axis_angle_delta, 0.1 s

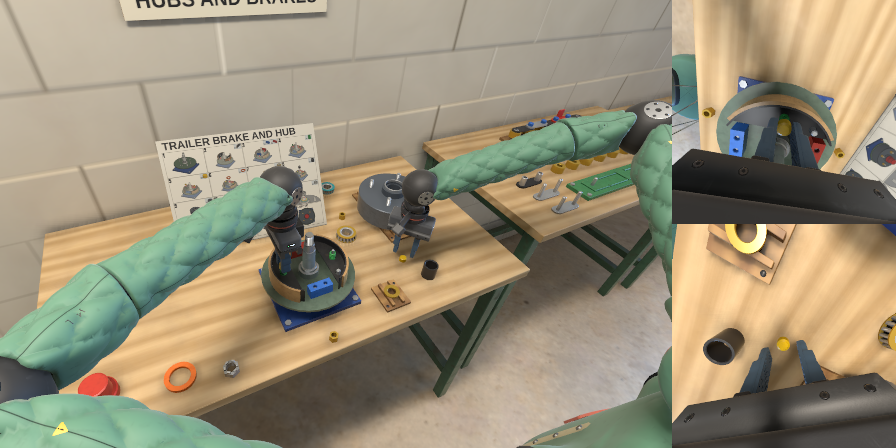R 679 -39 43, 1 0 -100, 71 70 0, 36. L 674 303 118, -1 0 -100, 100 6 -1, 19. Base. Camera 98 456 757, 68 -33 -66, -39 -92 6

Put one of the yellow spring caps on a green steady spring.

left position: 0.0 0.0 0.0; gripper: 2.9
base: 0.0 0.0 0.0
